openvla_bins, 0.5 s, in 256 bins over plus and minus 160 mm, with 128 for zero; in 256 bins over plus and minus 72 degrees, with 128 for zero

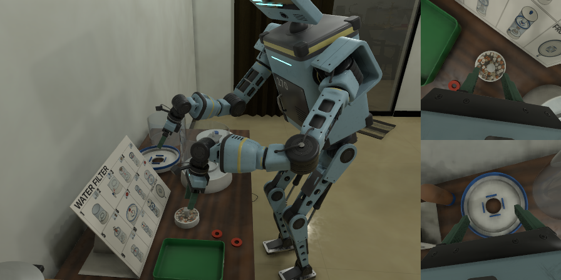R -226 1 1399, -47 76 45, 9 -46 88, 100. L -75 216 1053, -25 89 38, -25 -44 86, 50. Base. Camera 761, -3 -89 -46

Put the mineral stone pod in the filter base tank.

121 155 143 128 128 128 232 128 128 128 128 128 128 116 128 128 128
